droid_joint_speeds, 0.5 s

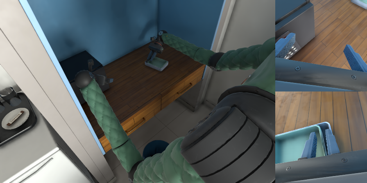R joints 41 24 -18 55 -96 99 -94, 902 -305 711, -14 80 -59, 99 17 -1, 21. L joints 19 7 0 112 42 -91 140, 794 167 874, 50 -57 -65, -80 -59 -10, 110. Torso joints 662. Camera 69 431 1519, 56 -39 -73, -63 -77 -7

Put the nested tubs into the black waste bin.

[-0.23, 0.11, 0.09, 0.50, -0.20, -0.42, 0.67, 0.81, 0.00, 0.00, 0.00, 0.00, 0.00, 0.00, 0.00, 0.00, 0.000]
